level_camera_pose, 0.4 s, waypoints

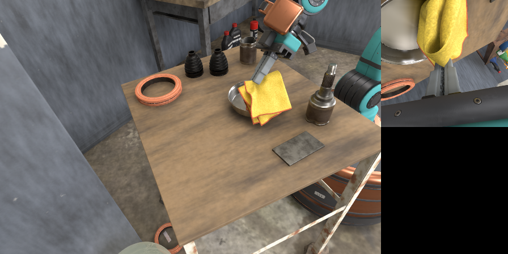R 126 381 559, -58 69 -44, 32 -30 -90, 3. Camera 1297, -9 69 72, 99 13 0
R532595390442569456532470410003

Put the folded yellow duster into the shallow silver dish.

R528606400436572471533492406000
